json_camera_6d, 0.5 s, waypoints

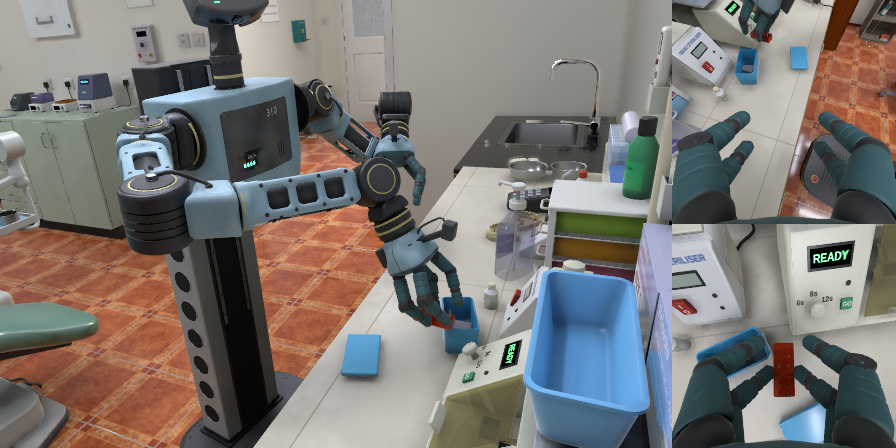R 159 132 770, 48 88 8, -54 36 -76, 38, tips 19 -27 131, 19 27 131, -19 17 130, -19 -18 129. L 121 -57 1033, -4 93 -37, -99 2 16, 70, tips 19 43 131, 19 -43 131, -19 -43 131, -19 43 131. Camera 527, -8 -92 -39
{"right": {"position": [0.159, 0.132, 0.770], "rotation": [0.694, -0.318, -0.646, -0.541, 0.361, -0.759], "gripper": 0.038, "thumb": [0.019, -0.027, 0.131], "index": [0.019, 0.027, 0.131], "middle": [-0.019, 0.017, 0.130], "ring": [-0.019, -0.018, 0.129]}, "left": {"position": [0.121, -0.057, 1.033], "rotation": [-0.154, -0.373, -0.915, -0.987, 0.019, 0.158], "gripper": 0.070, "thumb": [0.019, 0.043, 0.131], "index": [0.019, -0.043, 0.131], "middle": [-0.019, -0.043, 0.131], "ring": [-0.019, 0.043, 0.131]}}

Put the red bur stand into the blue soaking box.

{"right": {"position": [0.174, 0.121, 0.788], "rotation": [0.431, -0.196, -0.881, -0.841, 0.266, -0.471], "gripper": 0.038, "thumb": [0.019, -0.027, 0.130], "index": [0.019, 0.027, 0.131], "middle": [-0.019, 0.003, 0.124], "ring": [-0.019, -0.003, 0.123]}, "left": {"position": [0.121, -0.057, 1.033], "rotation": [-0.154, -0.374, -0.915, -0.987, 0.019, 0.159], "gripper": 0.071, "thumb": [0.019, 0.044, 0.130], "index": [0.019, -0.043, 0.131], "middle": [-0.019, -0.044, 0.131], "ring": [-0.019, 0.044, 0.131]}}
